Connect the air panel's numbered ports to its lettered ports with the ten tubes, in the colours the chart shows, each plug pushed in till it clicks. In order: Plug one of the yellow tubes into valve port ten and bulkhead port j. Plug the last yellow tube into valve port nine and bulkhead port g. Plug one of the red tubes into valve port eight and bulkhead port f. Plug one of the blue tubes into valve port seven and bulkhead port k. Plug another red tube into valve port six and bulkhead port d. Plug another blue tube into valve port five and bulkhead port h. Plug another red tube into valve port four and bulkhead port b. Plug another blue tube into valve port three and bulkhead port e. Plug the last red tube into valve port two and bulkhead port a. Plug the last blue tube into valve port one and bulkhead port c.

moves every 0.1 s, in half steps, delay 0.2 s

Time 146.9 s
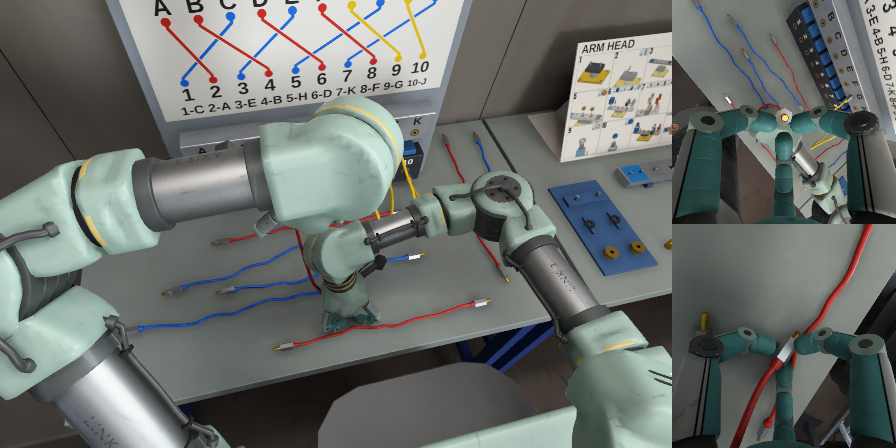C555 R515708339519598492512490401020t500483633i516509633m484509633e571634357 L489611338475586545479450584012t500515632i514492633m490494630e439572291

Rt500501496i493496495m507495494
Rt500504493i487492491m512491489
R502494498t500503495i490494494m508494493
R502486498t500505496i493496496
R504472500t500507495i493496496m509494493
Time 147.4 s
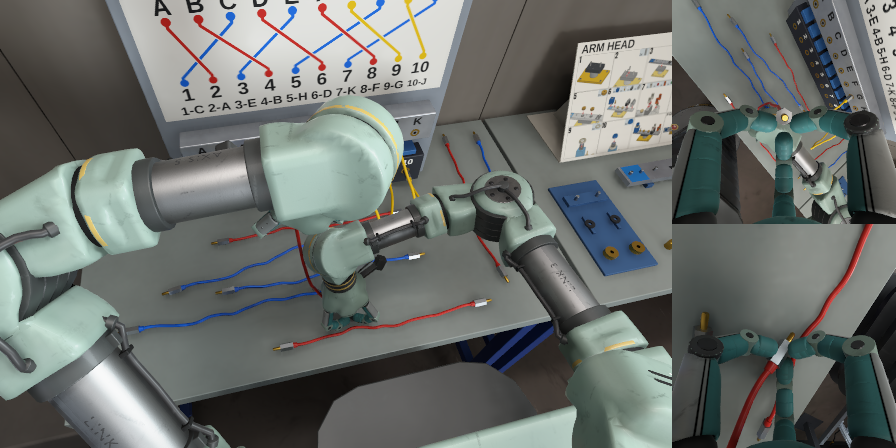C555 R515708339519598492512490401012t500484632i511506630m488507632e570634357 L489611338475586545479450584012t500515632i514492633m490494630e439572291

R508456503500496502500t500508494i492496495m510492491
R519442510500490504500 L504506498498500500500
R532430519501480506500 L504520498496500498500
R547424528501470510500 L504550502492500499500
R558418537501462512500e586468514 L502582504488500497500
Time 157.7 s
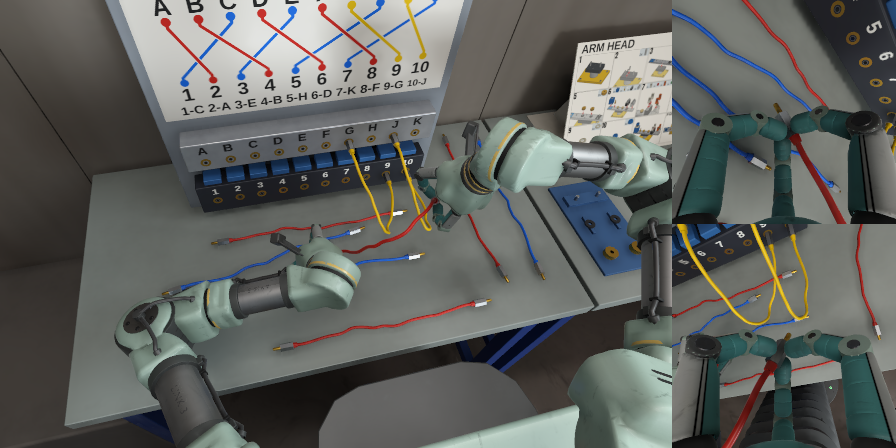C555 R549649373483589542580537453012t500483632i511503631m488506632e626616355 L494690368483571568500431573008t500516632i506497627m489492632e437660310

R478476564553482505500 L505508574564498494500m513516484
R482482564551484503500t499515488 L501512572562504494500i496502499
R497484569548486501500e500606496 L505516576560508492500e502506498
R513488569546486502500e515608487 L516518581557512490500e515506509
R542490562538490500500t499514489m515485484 L539516575545514492500t500487490i497501500m513516483e538508522
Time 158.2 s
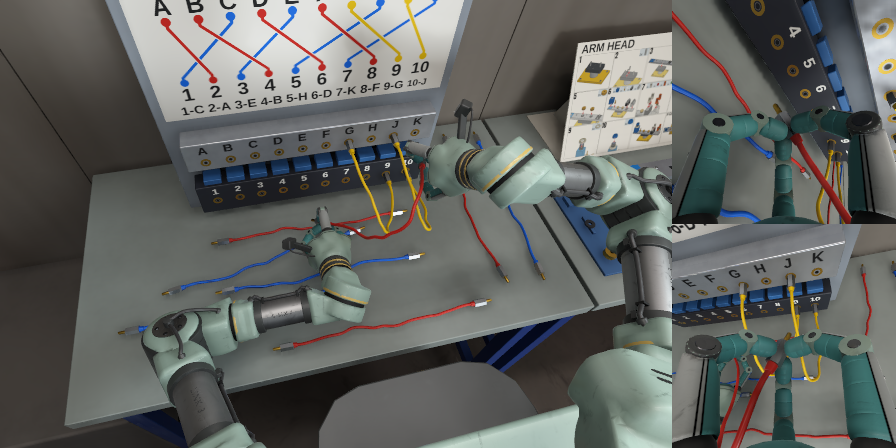C555 R543642389471565571583554484012t500484632i511503631m488506632e624630356 L497690387480532593492405531007t500516632i505498627m489492632e443670309

R567494550528494501500 L564514562530512495500e559512530
R579492533i493497496m514485485 L585508550i498501501m513517483e582512538
R576496519t499510493i496499499m510488490 L595504543506502499500e594510541
R557496511 L590502538t500489491i501499503m511516485
R535498505t499511492 L580502535t500488490i499500502m513517482
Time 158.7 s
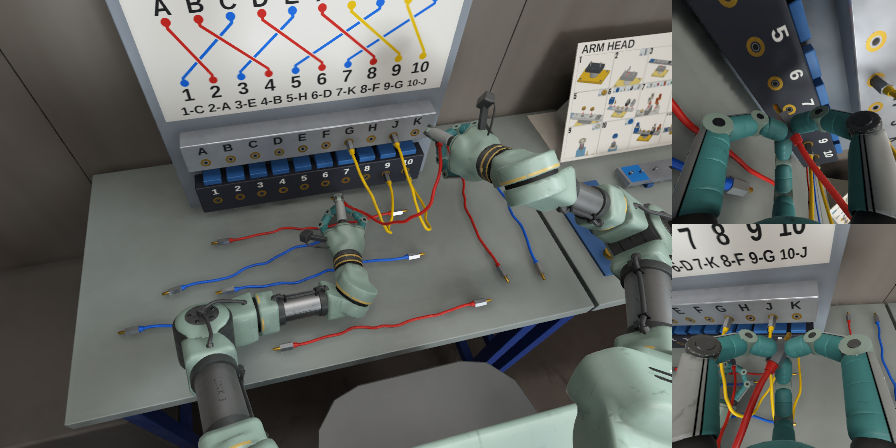C555 R554641402467548581583556501012t500484632i511503631m488506632e634646351 L509693402488507599489401506008t500516632i505498627m488492632e452672314

R514496503t499511492 L561500532i501499503m512517483
L547500528t500491493i504498505m508513489
L530498519t500492493i504498504
L519498512t500491492i503499502
L511496505t500491493i500501499m508512489
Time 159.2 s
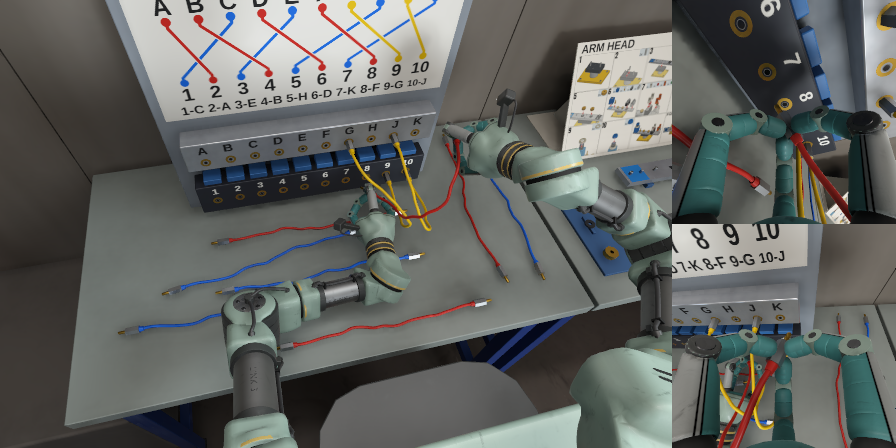C555 R561641403466547581583556502012t500484632i511503631m488506632e641647347 L525694410488507599489401505010t500516631i508496631m488493632e470674320

L504496502t500490495i488506490m514507490
hold
hold
Lt500490495i492504495m514509490
hold
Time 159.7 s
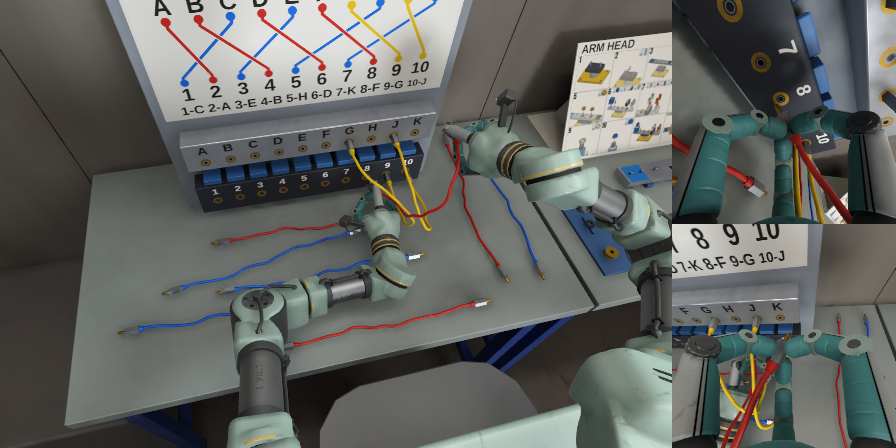C555 R561641403466547581583556502012t500484632i511503631m488506632e641647347 L527694412488507599489401505007t500516632i505498627m489492632e473673321

Li497501501m512510490
R497496494 L498496496t500492495i501499503m509510491
R495496494t499510492i496500498m510488489 L496496496t500494497i504498505m506510493
Lt500495497m505509494
Lt500496497i505497505m504509494
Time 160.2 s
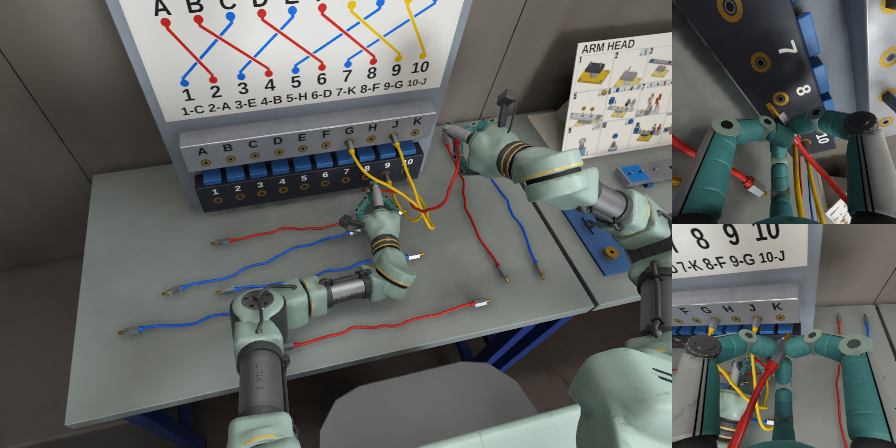C555 R561641403466547581583556502012t500484632i511503631m488506632e641647347 L527694412488507599489401505003t500514632i498501623m493489632e473673321

R498496496 Li505497505
Lt500496497m503508495
hold
hold
hold
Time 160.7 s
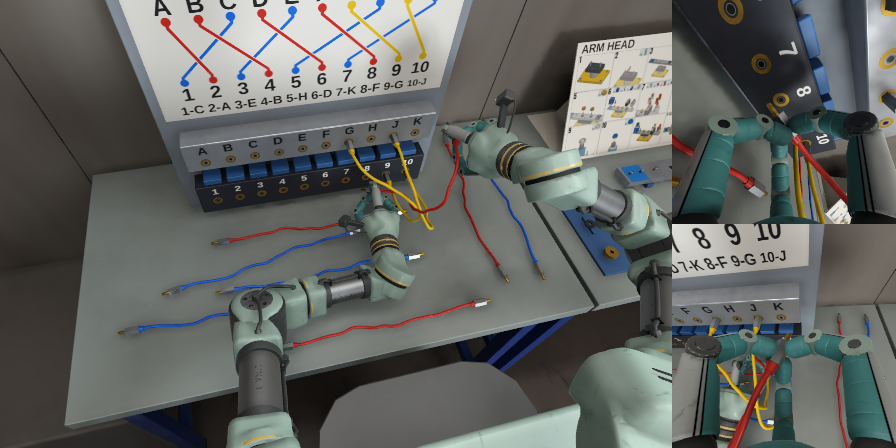C555 R561641403466547581583556502012t500484632i511503631m488506632e641647347 L527694412488507599489401506003t500514632i501499624m492490633e473673321

Li502499503m505507494
hold
R499496494 L499496490
R503496488 L498494480
R510494477 L496492462498502500500
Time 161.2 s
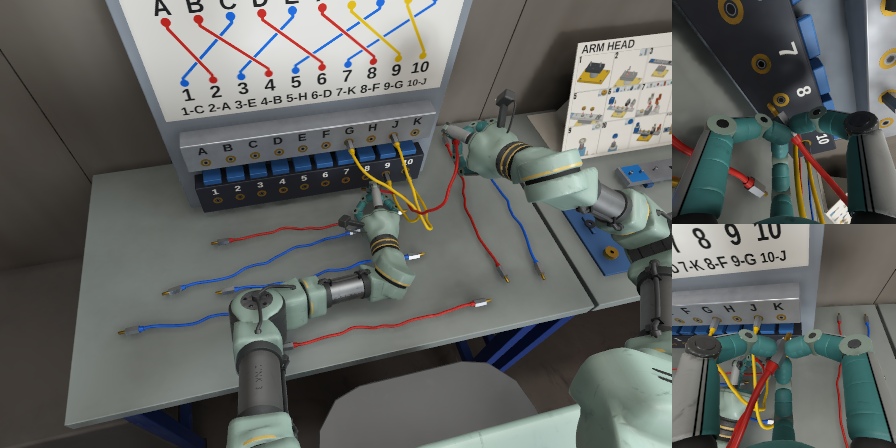C555 R561641403466547581583556502012t500484632i511503631m488506632e641647347 L527694412488507599489401505003t500515632i501499624m492490633e473673321

R515492464 L497486444496502498500
R520488454496500498500 L495478424490506497500i501500502m506506494e456506484
R527484449490500497500 L495466408484510496500e446500483
R535480446481500494500 L490458398476514496500i500500501m507506493e436492482
R543476444471500493500t499510493 L490450391467518495500t500495497i499501501m508507493e436490480
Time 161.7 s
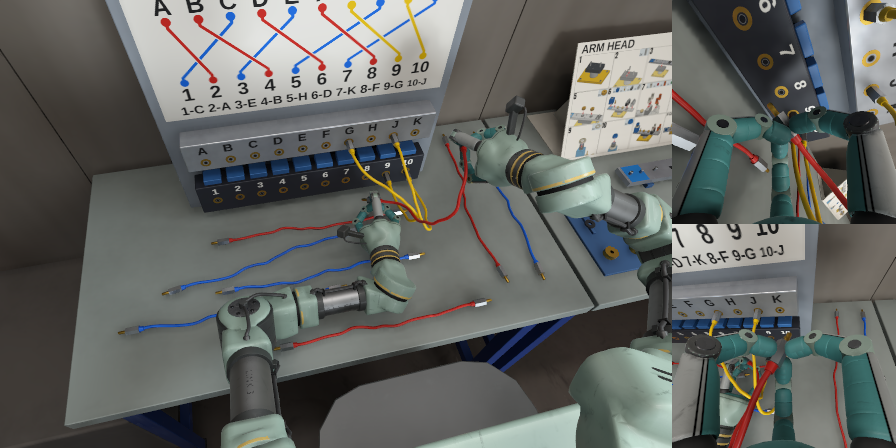C555 R564640397467548581583556501012t500484632i511504630m488506632e644645346 L526691401491511599488401510003t500514632i501499624m492490633e468675319

R545474443461500492500t499512492i494498497m512487487 L489448389461520496500t500494496i498501500m509507492e442486483
R543476442453502490500t499513491i492497496m514486486 L487448387458520498500e451482487
R531486443451504491500t499514489i490496494m515485483 L482458395454518500500t500492496i498502500m508509492
R511502445449508491500t499514489 L473472406450516505500i499501501m507509493
R485522447449514493500t499514489 L462492421445512509500
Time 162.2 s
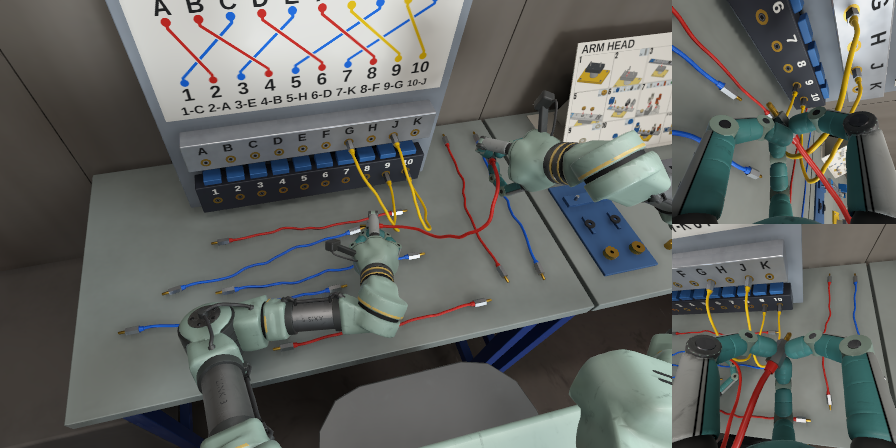C555 R574636383471572563586548485011t500484632i510504630m488506632e652627341 L524681375506540591489409541002t500514632i499500623m495489632e453673314

R463540449449520493500t499514489i491497495m515485484 L455508432441508514500t500494497i501500503m505509495
R443558449451526493500t499513491i494498497m513486486 L446522441435502516500i502499503m504509495
R429572449449530491500t499510492i497499499m510488489 L439532446429494519500t500495498m503508496
R416582446449534489500 L433542446424486519500t500496498i503498504m502508497
R412584446449536487500t499512491i495498497m512487487 L429548447420476520500t500497498i504498504m500508497
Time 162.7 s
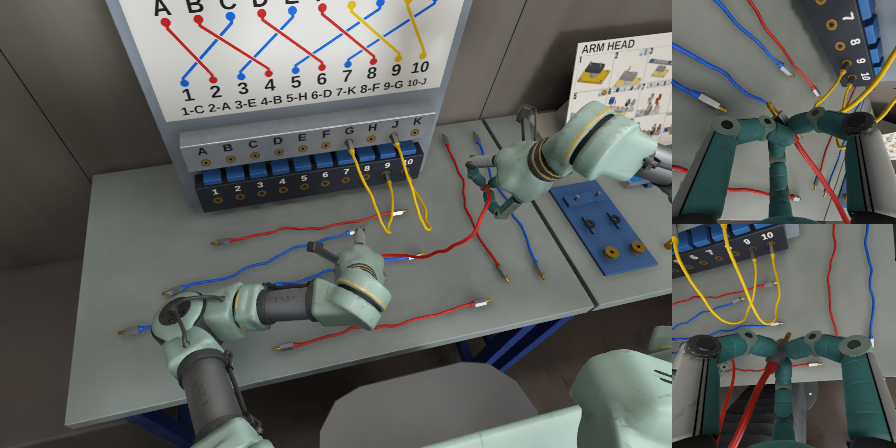C555 R568645373482591538585534459011t500484632i510504630m488506632e646617345 L516684360507573568498432573002t500513633i499501624m495488633e447665315

R417580450454534486500t499513490i493497496m513486486 L429550449421470516500t500498498i505498504m500507497
R430570457461530488500t499515489i491496495m515486484 L433548454425464513500t500498499i505497505m499506498
R446554465471524491500t499513490i493497496m513486485 L446548461436466508500t500498499i505497505
R465534475481516494500t499510492i497499499m510488489 L461548470452472505500i502499503m502505497
R483516486492508497500 L474548478470482503500
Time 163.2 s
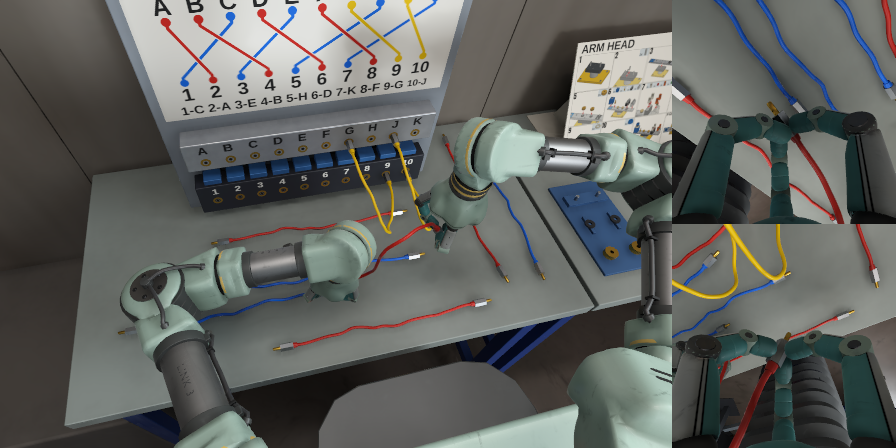C555 R551663362497600506573506431011t500484632i510504630m488506632e624614355 L501696348488598516486483598003t500514633i502499626m492490634e441647318

L487546489i500500501
L495540494
L500530498
L502518498500500500500
hold
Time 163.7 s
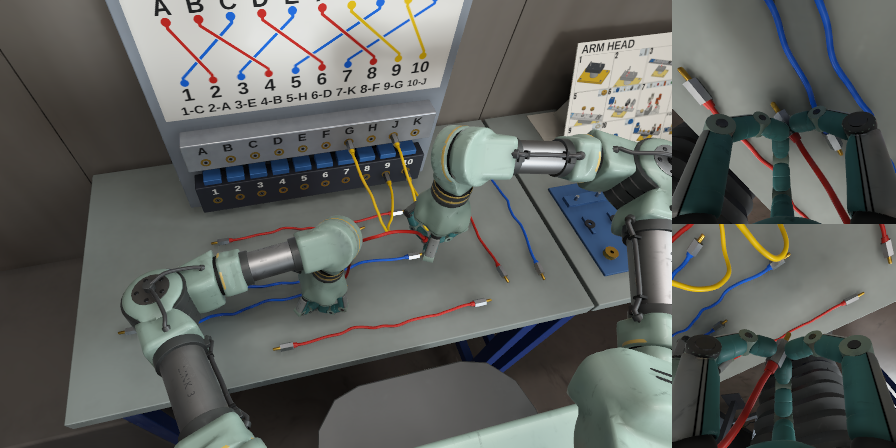C555 R548666359500600500569500427011t500483632i510504630m488506632e618615357 L496707344486599497476500597005t500515634i503498628m490490635e441650316

hold
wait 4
R502498498
hold
hold
hold
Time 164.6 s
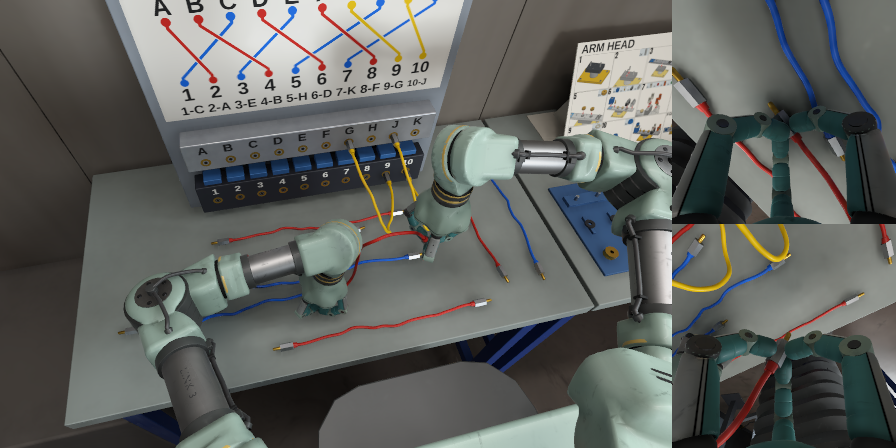C555 R548666359500600500569501428011t500483632i510504630m488506632e618615357 L496708344486599497476500597005t500515634i503499627m491490635e441652316

L500500498t500498498m503503497
L498500498t500499499i500500501m501501499
Lt500501500i501500500m499500500
L496498496t500502500i502499500m498499500
L494498497t500504500i504498500m496498500
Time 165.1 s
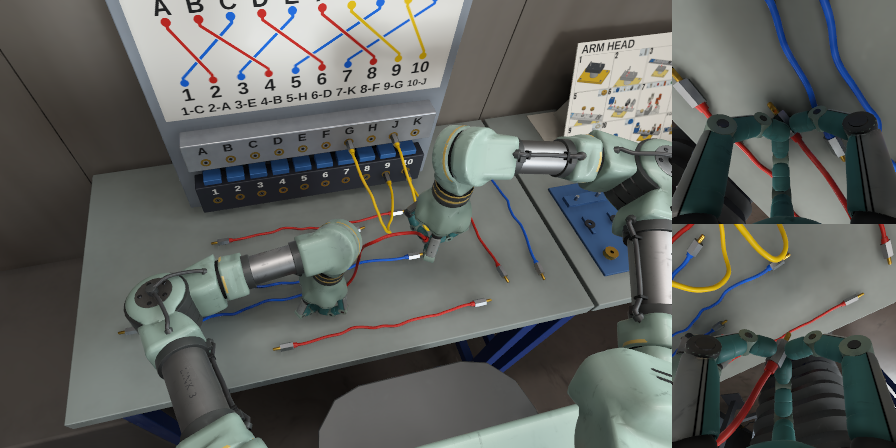C555 R548666359500600500569501428011t500483632i510504630m488506632e618615357 L496709344486599497476500597005t500515634i502499627m491490635e441652316

L494496497t500505500i505497501m495497500
R500494498 L489486495t500511500i515491503m489496499e491500495
R502492498 L483472494500502498500t500513500i518489505m487496499e483492492
R504482500 L473450489503506490500t500510500i516490504m489497499
R506472499 L466426485508514479500
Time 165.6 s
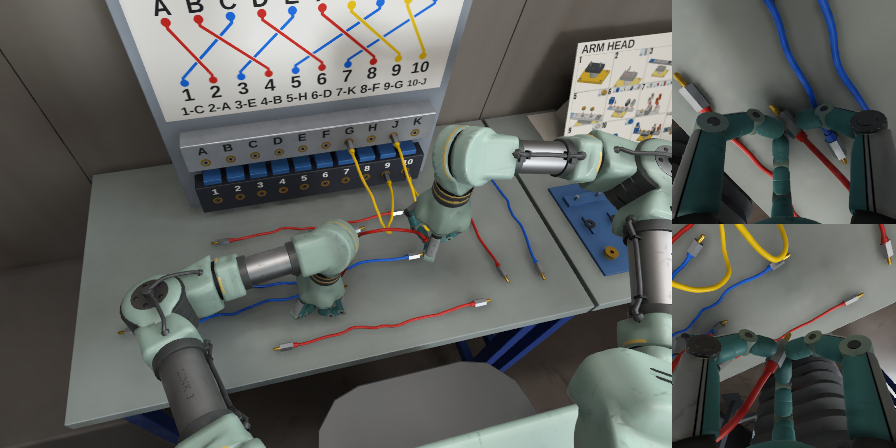C555 R548666359500600500569500428011t500483632i510504630m488506632e618615357 L494708344486599497476500597022t500524634i511494629m483487634e440652315

R508460499500500500500 L462404480514524462500t500500499i505497501m498500499
R510454499 L461390476521534450500t500498499
R508458499 L461386472527540441500t500498499e411528390
R506468499 L465388473530540441500
R504480500t499511492i498498499 L472410479527534451500
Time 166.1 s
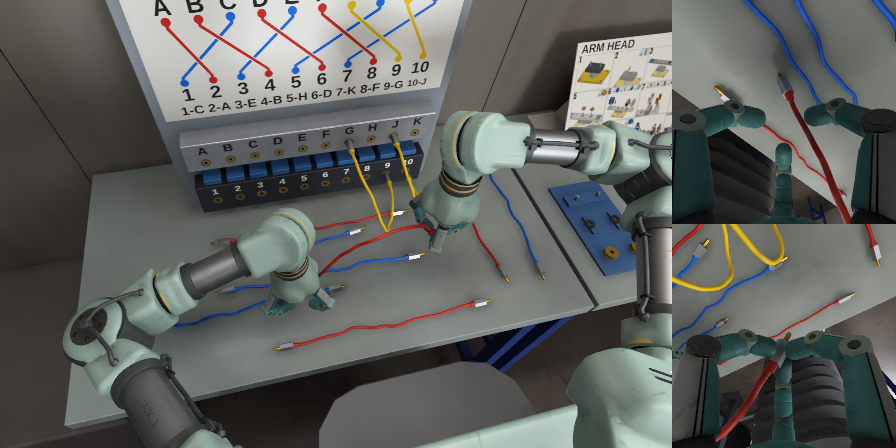C555 R550659360500600500569500428011t500483632i510504630m488506632e620611355 L488690341511599507492494599042t500530633i524486632m475485633e426649304

R504490500 L483434486523524464500
L493464493512514481500
L500482498
L502494500
hold
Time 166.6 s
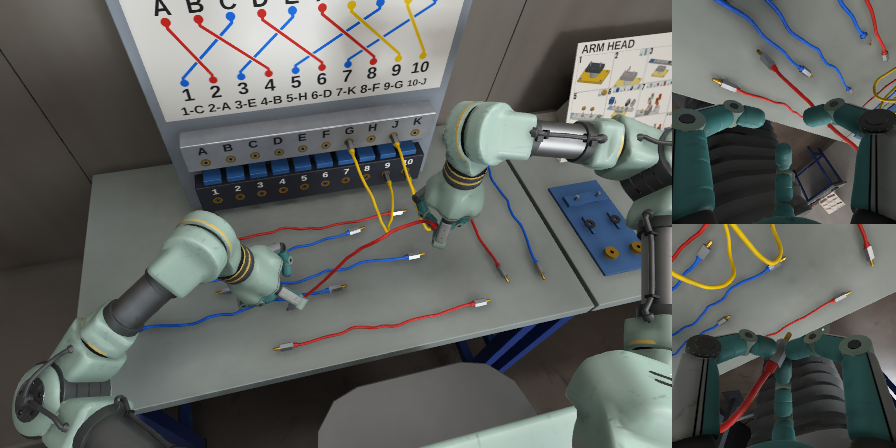C555 R550656360500600500569500428011t500483632i510504630m488506632e620608355 L484674337542589518508477597041t500529633i525486632m475485633e414654285

hold
hold
hold
L504498498
hold
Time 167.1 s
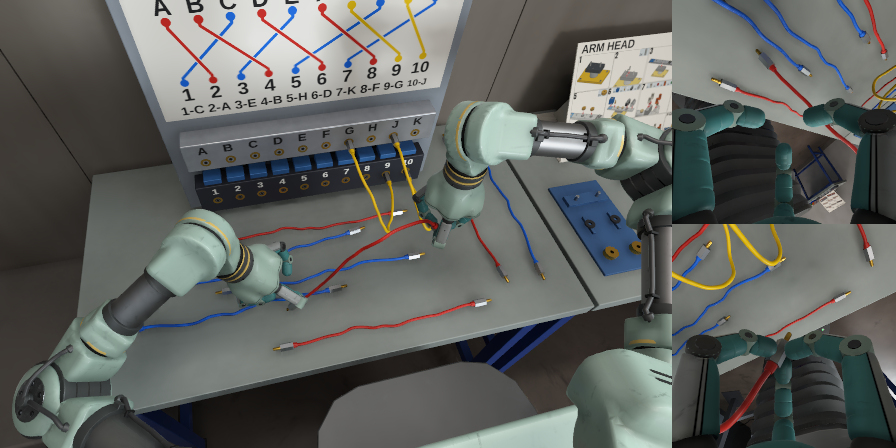C555 R551656360500600500569500428011t500483632i510504630m488506632e620608355 L484673338542589518508477597041t500529633i525486632m475485633e414654285

L504498498
hold
hold
L500512500501498508500
Ri499498500 L498530502500498518500
L496558504499496536500
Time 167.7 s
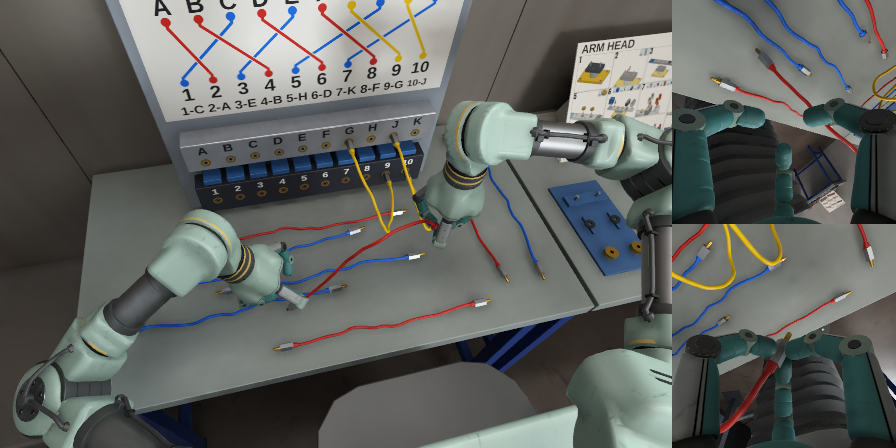C555 R551656360500600500569500428011t500483632i510504630m488506632e620608355 L484674338542589518508477597041t500529633i525486632m475485633e414654285

L495580507501494550500
L495596509502492560500
L497602510500492564500
L503594514501492556500e561516569
L512580517500494544500e560524561
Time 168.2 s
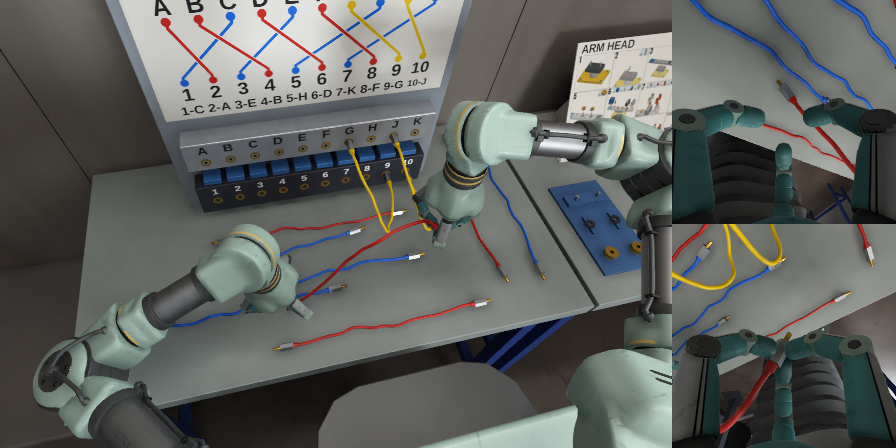C555 R551656360500600500569500428011t500483632i510504630m488506632e620608355 L482690339511598518511481598041t500529633i525486632m475485633e418654292

L520558518500496526500
L526540518
L523524512500500504500
L519516508
hold
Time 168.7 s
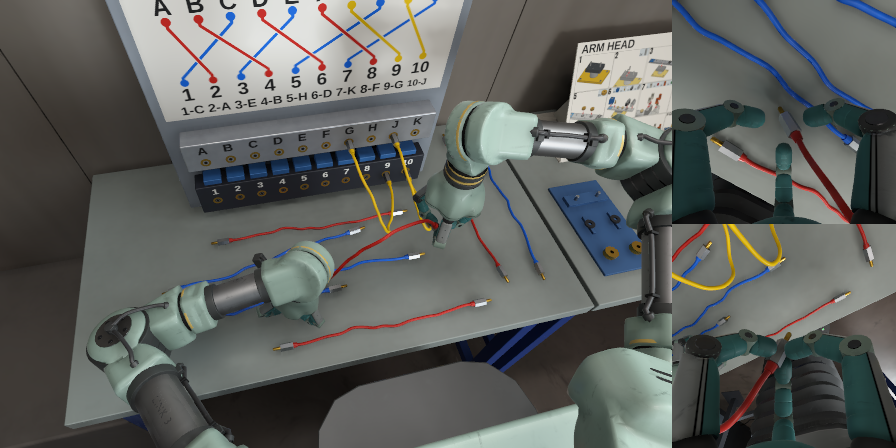C555 R551656360500600500569500428011t500483632i510504630m488506632e620608355 L484705343485597518512484598041t500529633i525486632m475485633e429658304

hold
L502498498
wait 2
Lt500491500i493504501m507504500
Lt500487500i490506501m510506500
Li490506500m510506500
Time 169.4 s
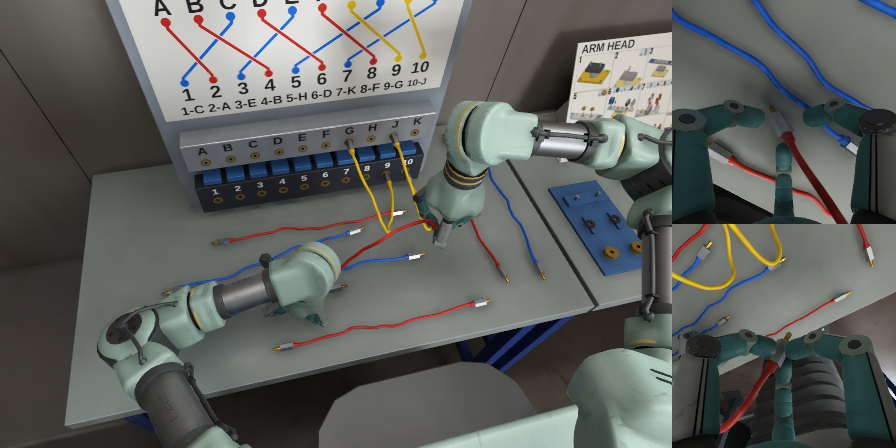C555 R551656360500600500569500428011t500483632i510504630m488506632e620608355 L486707344484597518512484598041t500529633i525486632m475485633e432660306

Lt500491500i489506500m510506500
Lt500492500i495503500m504503500
Li495503500m504503500
Lt500501498i496502497m504503497
Lt500497493i489507490m512507490
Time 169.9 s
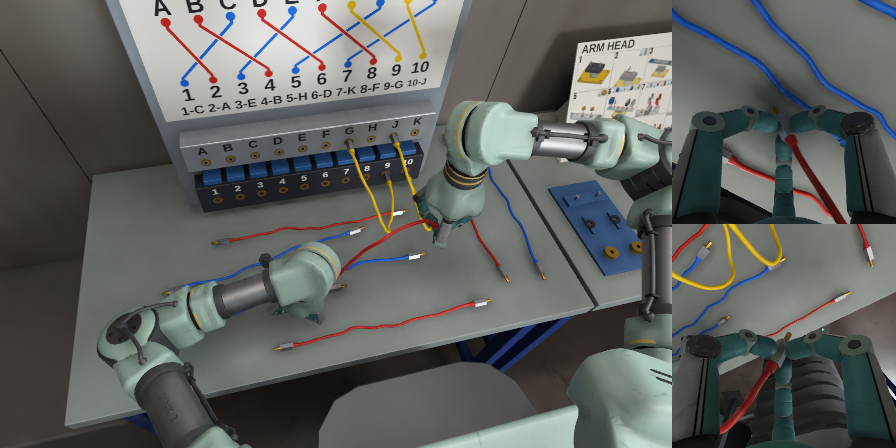C555 R551656360500600500569500428011t500483632i510504630m488506632e620608355 L486707344485597518512484598014t500514634i513492634m486492634e432660306

Lt500491490i483510485m517510485
Lt500494495i490506492m511506492
L502492498
L502482498t500493496i489506493m510506493
R500494502504498502500 L502466502504500502500i490506493m510505494
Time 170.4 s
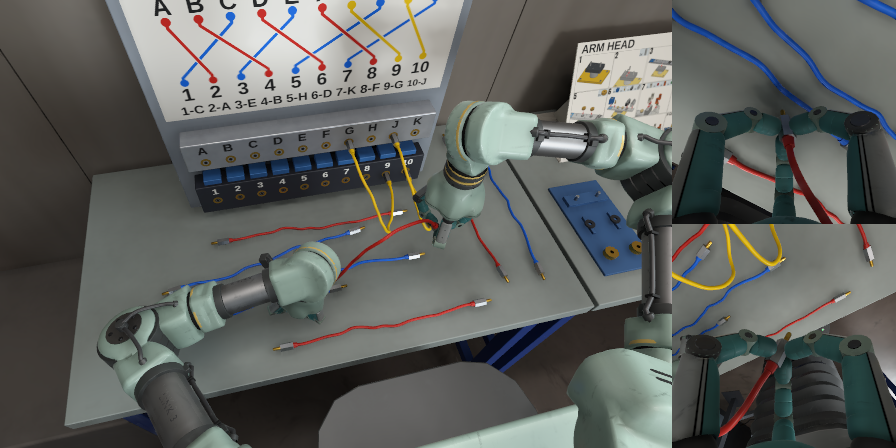C555 R551656360500600500569500428011t500483632i510504630m488506632e620608355 L486707344484597518512484598010t500515631i511494631m490494630e432660306

R497488508508496503500 L505450510510498501500
R494478521521490508500 L512440525522492500500
R489466535537482511500t499512491i500498501m510489490 L524440546540484500500
R487458549552476515500 L537448569560480498500e535510525
R484452562562470516500 L547456588578478499500e548544523
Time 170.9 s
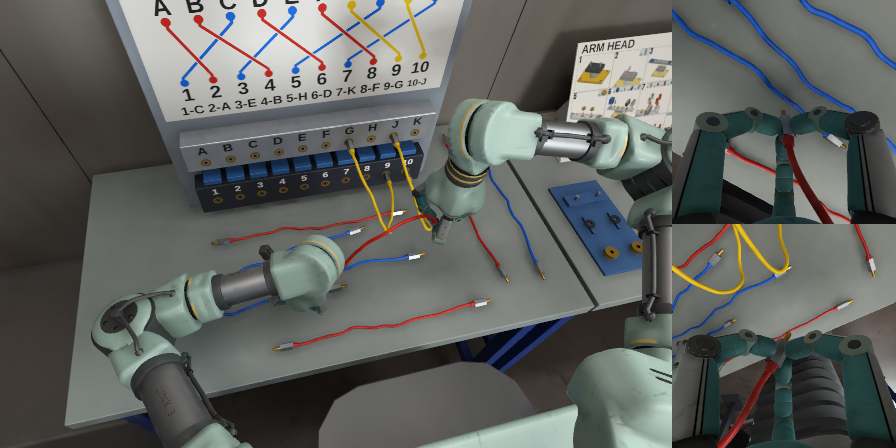C555 R550654363497600508572508431011t500483632i510504630m488506632e621608355 L487698348484595525510476597009t500515631i510494631m489494631e432654308

R482454564562472514500 L545466594582480496500i490507492m511506492e555574513
R484462562559474510500t499512491i497498499m510488489 L539474591578484497500t500491494i488508490m512508490e548584501
R483472558553478507500t499513490i495497497m512487487 L526486582570490495500t500490493i487509488m514508489e533578487
R485480554551482505500i496498498m510487488e501572510 L515494575566496494500t500489492i486509487m515509488e514556481
R485484554549484505500t499511492i497499499m509488490 L507500574564500494500e498532480
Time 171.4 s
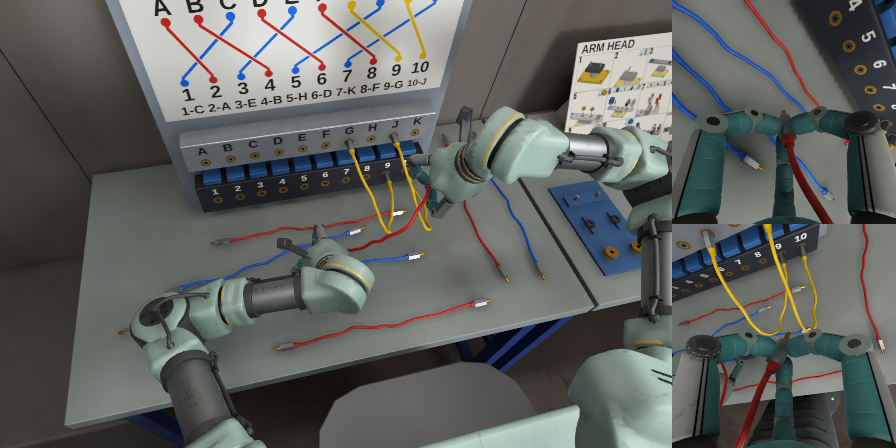C555 R546645378481586547581541458012t500484632i512503631m489506632e623613355 L496690368478569569496429570009t500515631i510495631m489495631e441661313

R487488551547484504500t499512490i495498497m511487488 L503506574562504494500t500489493e489514485
R491490555549484503500t499514489i493497496m512486486 L503512578562508492500e491504491
R502492560549486503500t499515488i491496494m514485484 L506518586563512490500
R524492558544488502500 L522520584555514491500
R551492551534492501500i491496495 L547518576542514494500
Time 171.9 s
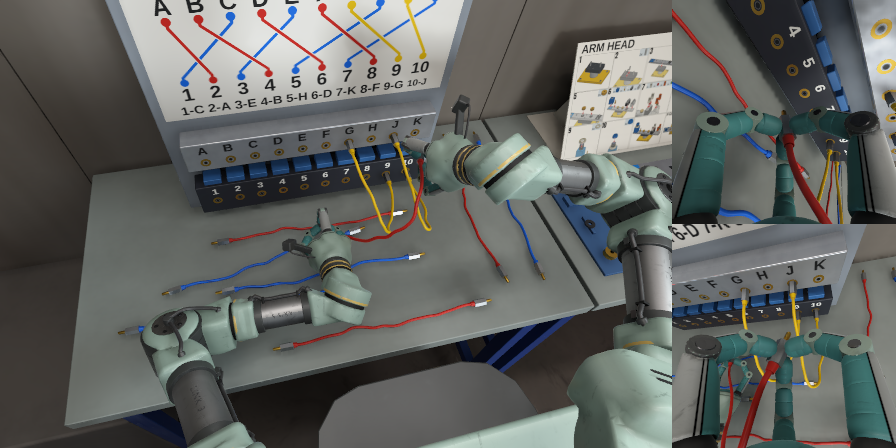C555 R543642391471563572583554486012t500484632i512503631m489506631e624629356 L498690387481531593491405530009t500515631i510495631m489495631e443669309

R574492539522494500500t499514489 L574512561526510498500
R585494526512498501500t499511492i496499498m510487489 L591506552
R574496517t499510492i497499499m509488490 L597504543e597508543
R551496509t499511492 L592502539502500500500t500491494i488509490m512508491e596502541
R526498503 L576502535t500493496i492507493m509506494
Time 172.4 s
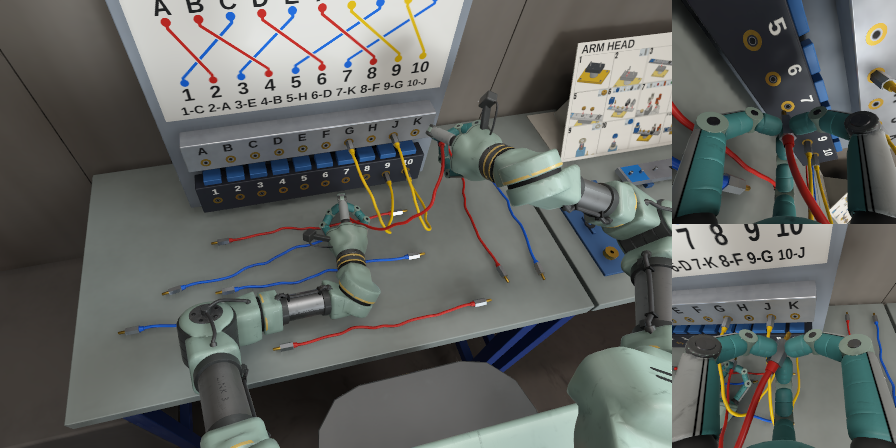C555 R555641402467548581583556502012t500484632i511503631m489506632e637642350 L511693403489507599489401506009t500515631i510495631m489495631e453673314

L557500533
R500496498 L539498524
L526496518t500493495
L513496509
L504496504
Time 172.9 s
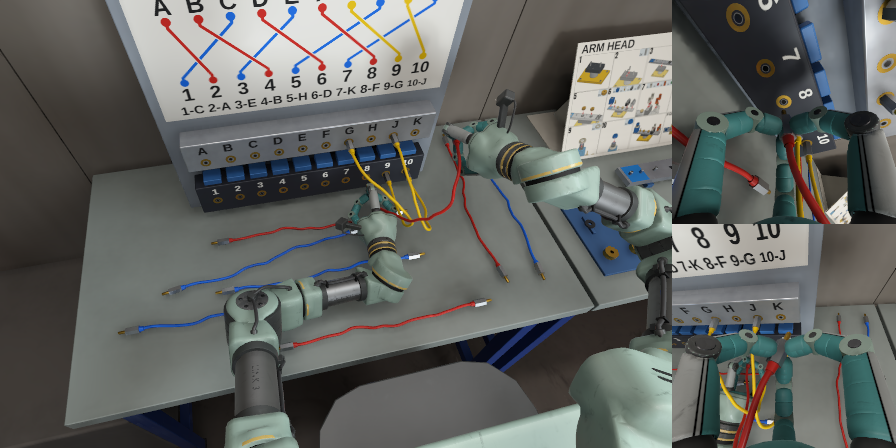C555 R561641403466547581583556502012t500484632i512503631m489506632e643643347 L526694410488507599489401505009t500515631i510495631m489495631e471673321

Lt500491495i488506491m513506491
Ri496499498
hold
hold
hold
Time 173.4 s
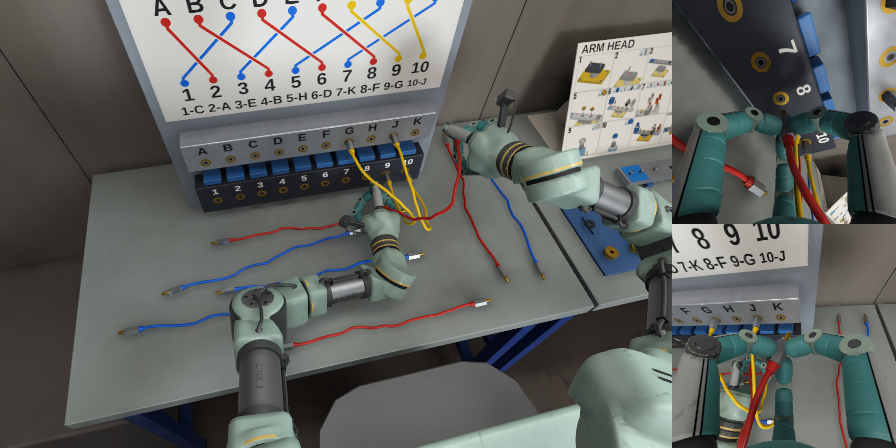C555 R561641403467547581583556502012t500484632i511503631m489506632e643643347 L527694412489507599489401505009t500515631i510495631m490494631e473673322

hold
L496496496
R496496496 Li488506492m512507492
hold
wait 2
L495498509
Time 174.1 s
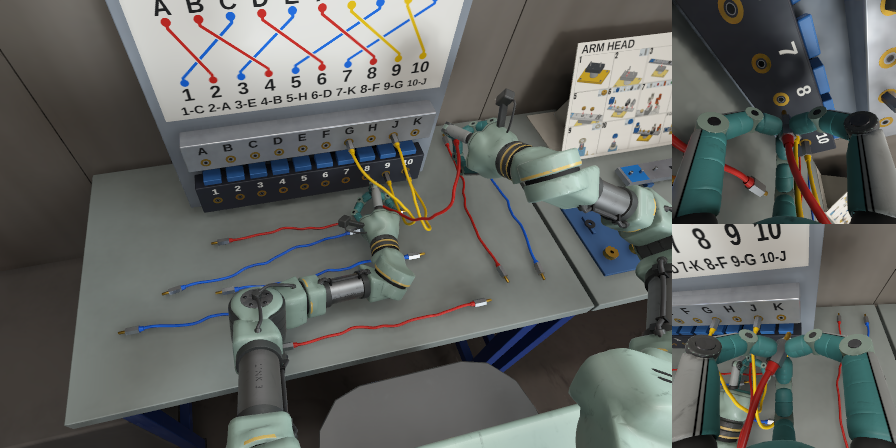C555 R560641403467547581583556502012t500484632i511503631m489506632e643643347 L527694411489507599489401505009t500515631i510495631m489494631e473673322

L490500517
L488500525
L488500525
Ri495500498 L492502521
L494502517t500492495i489506492m512506492
L495502515
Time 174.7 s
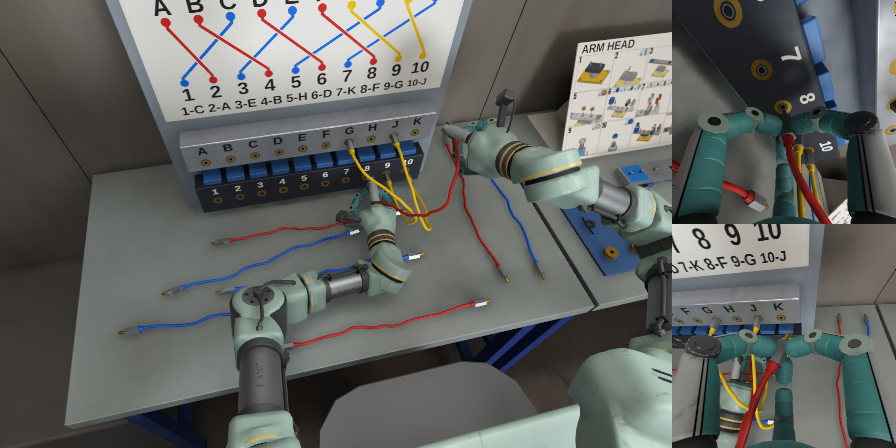C555 R560641403467547581583556502012t500484632i511503631m489506632e643643347 L525694416488507599489401505009t500515631i510495631m489494631e473671322

L494500517
L492500519t500491495
L492500521t500490494i487507490m514508490
L492498521498500500500t500489493i485508488m516509488
L492498521t500488493i484509488
